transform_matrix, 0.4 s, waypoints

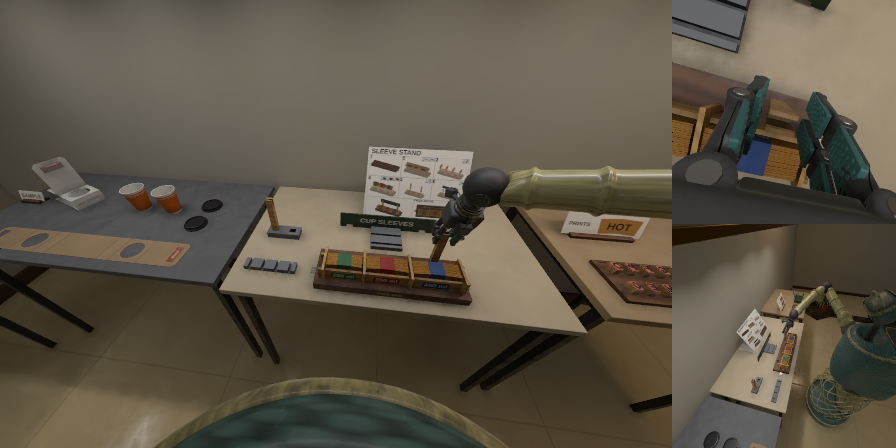R 658 -279 962, 32 0 -95, -3 -100 -1, 40. Base. Camera 134 7 1443, 75 7 -66, 9 -100 0
matrix: 0.946 -0.035 0.322 0.658 -0.035 -0.999 -0.004 -0.279 0.322 -0.007 -0.947 0.962; gripper: 0.040
base: 0.000 0.000 0.000

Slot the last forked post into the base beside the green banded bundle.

matrix: 0.946 -0.034 0.323 0.660 -0.032 -0.999 -0.012 -0.266 0.323 0.001 -0.946 1.017; gripper: 0.048
